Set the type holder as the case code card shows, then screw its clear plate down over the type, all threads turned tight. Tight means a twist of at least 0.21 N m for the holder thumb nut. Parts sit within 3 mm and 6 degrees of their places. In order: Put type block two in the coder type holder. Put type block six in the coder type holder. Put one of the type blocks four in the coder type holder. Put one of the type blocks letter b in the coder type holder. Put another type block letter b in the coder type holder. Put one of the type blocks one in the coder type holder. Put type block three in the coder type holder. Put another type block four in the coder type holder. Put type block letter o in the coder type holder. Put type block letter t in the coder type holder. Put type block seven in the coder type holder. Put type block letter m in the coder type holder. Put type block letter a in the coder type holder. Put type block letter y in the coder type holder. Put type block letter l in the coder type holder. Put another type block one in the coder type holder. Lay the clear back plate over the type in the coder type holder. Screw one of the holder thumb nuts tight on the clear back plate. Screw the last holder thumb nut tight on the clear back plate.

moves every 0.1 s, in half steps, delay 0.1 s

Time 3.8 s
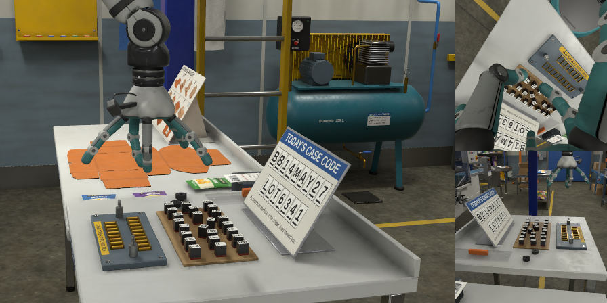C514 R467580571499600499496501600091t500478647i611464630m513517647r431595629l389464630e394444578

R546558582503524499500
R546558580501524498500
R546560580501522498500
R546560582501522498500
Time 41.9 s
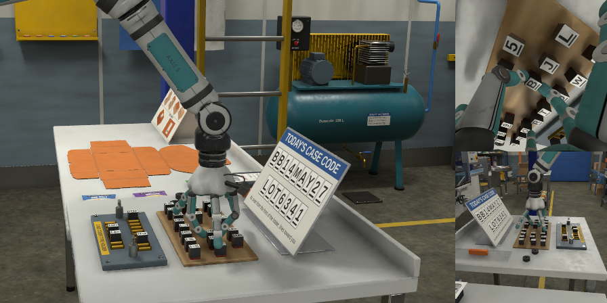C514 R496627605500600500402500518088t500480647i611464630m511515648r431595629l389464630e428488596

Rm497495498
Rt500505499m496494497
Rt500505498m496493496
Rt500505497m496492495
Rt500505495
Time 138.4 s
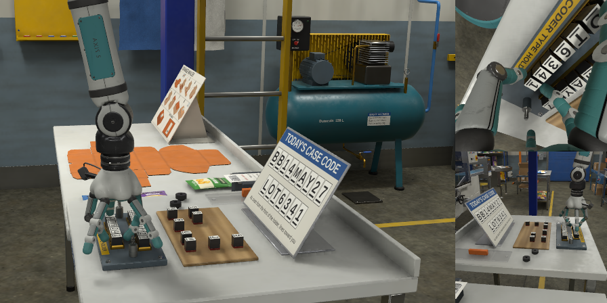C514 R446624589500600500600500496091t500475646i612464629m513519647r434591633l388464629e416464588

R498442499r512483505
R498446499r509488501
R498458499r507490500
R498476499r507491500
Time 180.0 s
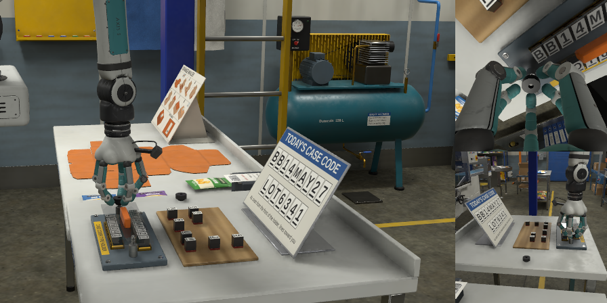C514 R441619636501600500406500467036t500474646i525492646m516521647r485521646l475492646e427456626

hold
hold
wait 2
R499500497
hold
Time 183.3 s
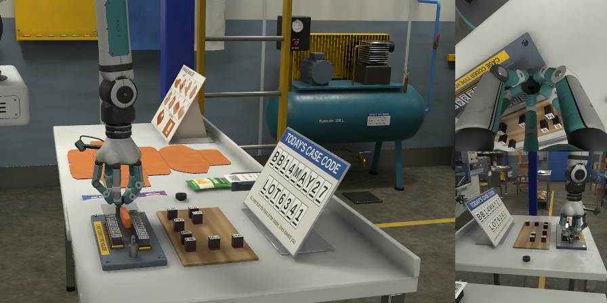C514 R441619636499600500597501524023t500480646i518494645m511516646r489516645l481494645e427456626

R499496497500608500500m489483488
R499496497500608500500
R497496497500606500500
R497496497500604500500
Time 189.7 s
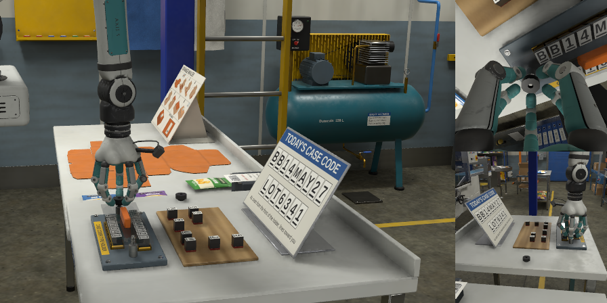C514 R441619636500600500408500460037t500474646i525491646m515522646r484521647l475492647e427456626

R501500498
hold
R499500497
hold
R499498497500502500500t500502500i498501500m499498500r502498500l503501500
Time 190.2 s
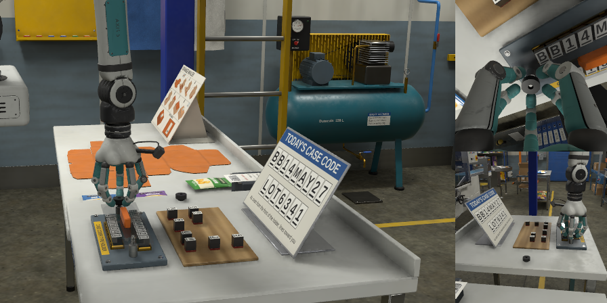C514 R441619636500600500408500460037t500474646i525491646m515522646r484521647l475492647e427456626

Rt500505500i496502500m497496500r503496500l505502500
R499498497500504500500r503496500
R499498497500506500500t500505500i496501500m497496500r503496500l505502500
R499498497500514500500i496501500m498497500r502497500l501500500
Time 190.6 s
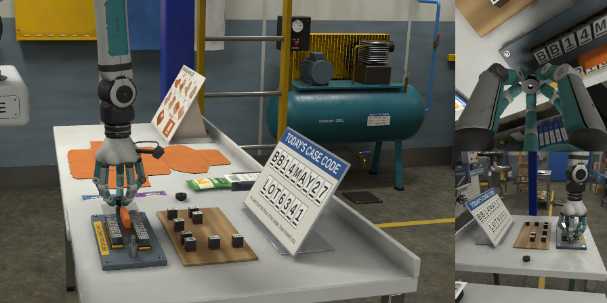C514 R441619636500600500407500462029t500478647i522493646m513518647r487518647l479493647e427456626

R499500497500534500500t500503499i496501499m498496498r503496498l505502498
R499500497500556500500t500506496i492503495m495493495r506492494l511503494
R499498497500580500500t500509495i488504493m492490493r508488492l516504492
R499498497500596500500t500509495r507489493l515503492
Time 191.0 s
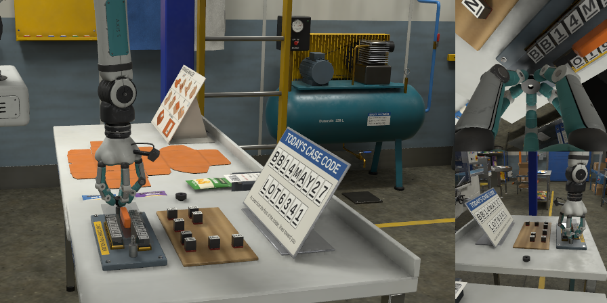C514 R441619636500600500400500493024t500480646i519493646m512516646r489516646l480494646e427456626

R499498497500602500500t500509495m492491493r507489493l515503492
R499498497500602500500t500511494i486505492m490489492r509487491l518504490
R499496497500602500500t500512494i484505491m489487491r510485490l519504489
R499496496500604500500l520504489
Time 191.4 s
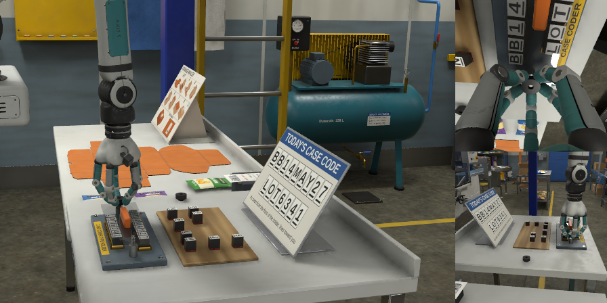C514 R441620636500600500422500563023t500480646i519494645m512515645r489516645l481495646e427456627

R499496496500606500500
R499496497500606500500l520503489
R499496497500608500500
R499496496500610500500
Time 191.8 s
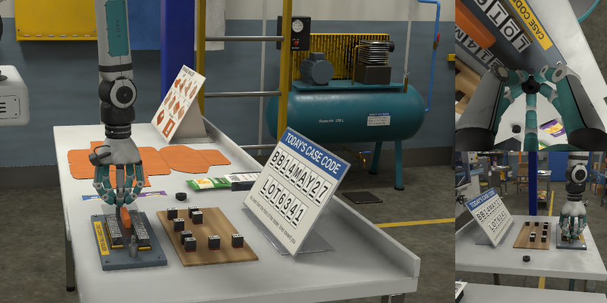C514 R441620636500600500489500599023t500481646i519494645m512515645r489516645l481495646e427456627

R499496496500610500500
R497496497500612500500t500512493m488487490
R497498497500612500500
R499496497500612500500
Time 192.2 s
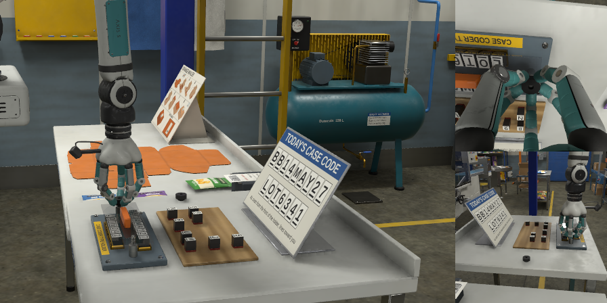C514 R441620636500600500566500575023t500481645i519494645m512515645r489516645l481495646e427456626

R499496497500612500500
R497496497500612500500
R497496497500612500500
R497496497500610500500i483503491l520502489
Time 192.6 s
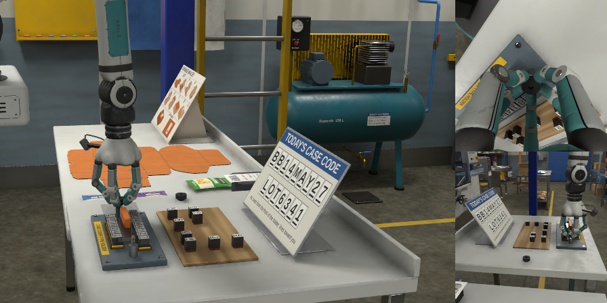C514 R441620636500600500600500503023t500481645i519495645m512515645r489516645l481495646e427456627

R497496497500608500500
R499496497500606500500
R499496497500606500500
R497496497500606500500
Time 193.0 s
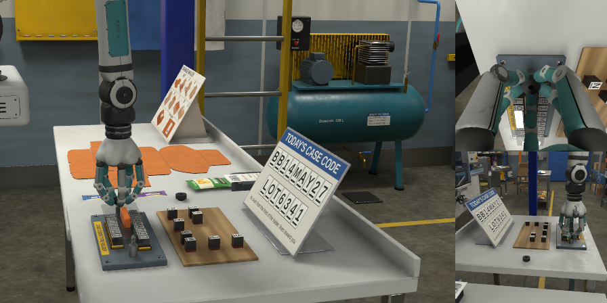C514 R441620636500600500572500430023t500481645i519494645m512515645r489515645l481494646e428456626

R497496497500604500500
R499496497500602500500
R499496497500602500500m488488490
R499496497501600498500
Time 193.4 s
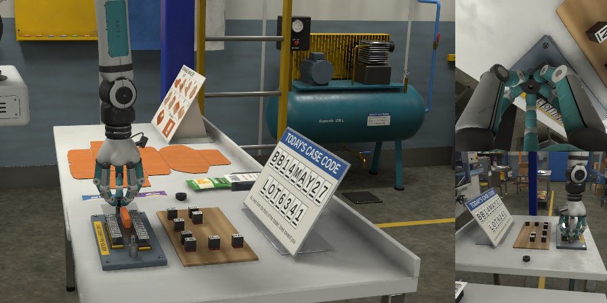C514 R441620636500600500503500400022t500480645i519494645m512515645r489515645l481494646e428456626

R499496497501600498500
R499496497500598500500
R499496497500576500500
R499496497500538500500i483503490m488489491
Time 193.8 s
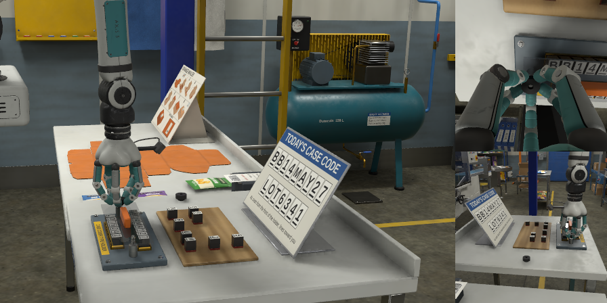C514 R441620636500600501436500423022t500480646i519494645m511515645r489515645l481494646e428456626

Rt500510494i486502492m490491493r508489492l517501490
Rt500508495i489501494m492494495r506491494l515500492
hold
Rt500509496
Rl515502492
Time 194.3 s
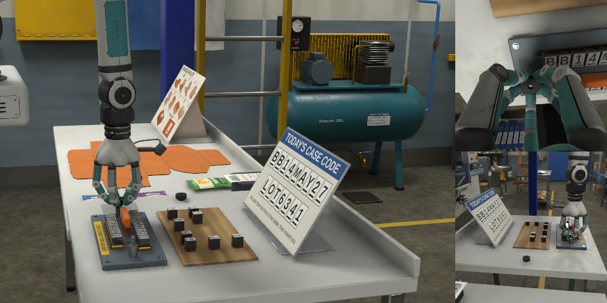C514 R441620636500600500429500429023t500480645i519493645m511515645r488515645l481493646e428456626

R501494498
hold
hold
R499494497500498500500t500507496i491501495m494495496r506493495l512502494
R499494497500496500500t500502499i497500499m498498499r502498499l504501498
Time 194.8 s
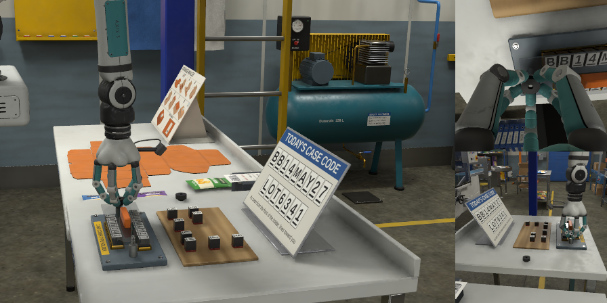C514 R441620636500600500429500429023t500480646i519494645m511516645r488515645l480493646e428456626

R499494497500496500500t500499500i501500500m500501500r500501500l499500500
R499494497500492500500
R499496497500474500500t500499500m500501500r500500499
R499498497500452500500i501499500m501501500r500500499l500499500
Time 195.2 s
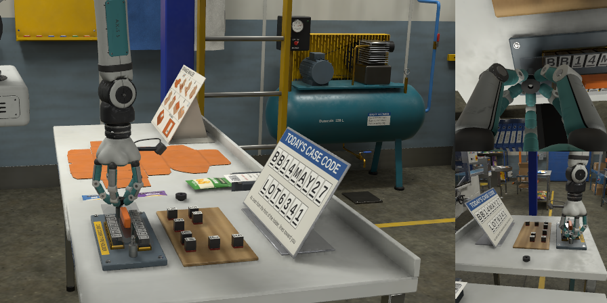C514 R441619636500600500432500427026t500478646i521494646m512517646r487517646l479493647e427456626

R499498497500426500500t500497500i502498500m502502500r499502500l498499500
R499498497500408500500r499502500
R499498497500402500500i501499500
R499498497502400501500t500499500i501500500m501501500r499502500l498500500
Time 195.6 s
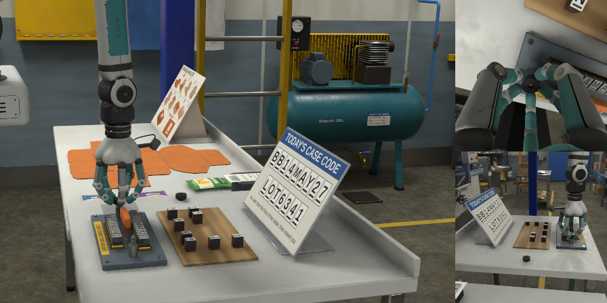C514 R441619636500600500476500403031t500476646i522492646m513519646r486518646l478492646e427456626

R499498497502400501500t500499500i502500500m502502500
R499500497500394500500i502500501m502502501r499502501l498500500
R499500497500394500500r499502501
R500498500500396500500
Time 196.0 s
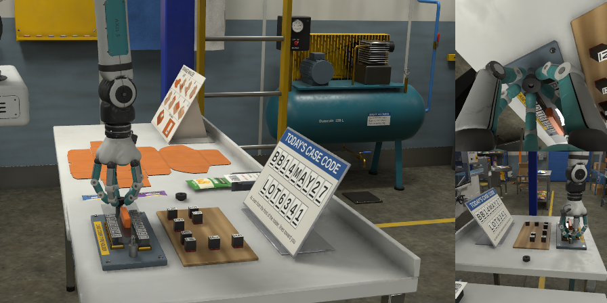C514 R441619636500600500549500413034t500474646i524492646m515520646r485520646l476492646e427456626

R501498498502396501500
R499498497502392501500
R499498497500388500500
R499498497500388500500
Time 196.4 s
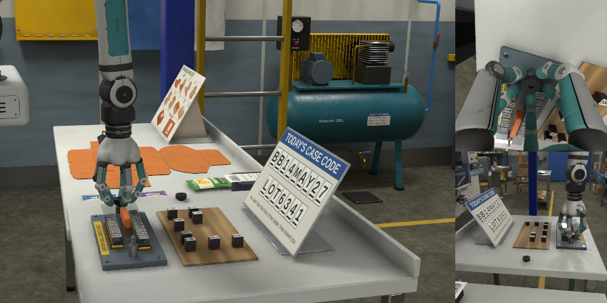C514 R441619636499600500596501472036t500474646i525492647m515521647r484521647l475492646e427456626

R499498497500390500500
R499498497500390500500
R499498497500390500500
R499498497500390500500t500499500
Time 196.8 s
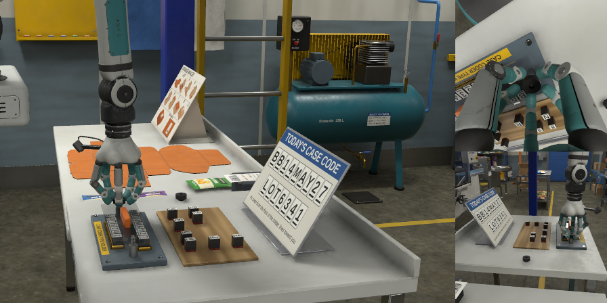C514 R441619636500600499586501552036t500474646i525492647m515521647r484521647l475492646e427456626

R499498497500390500500
R499498497500390500500
R499500497500392500500
R499500497500392500500
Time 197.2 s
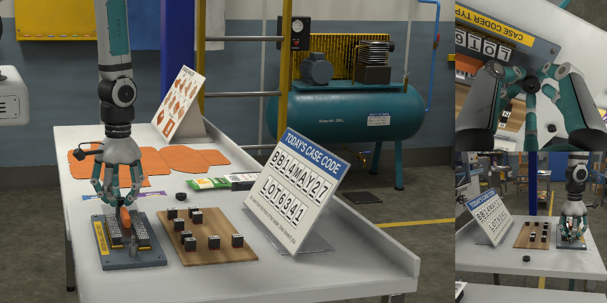C514 R441619636500600499521501598037t500473646i525492647m515521647r484521647l475492646e427456627

R501498498500390500500
R499498497500390500500
R499498497502394501500
R499498497500396500500
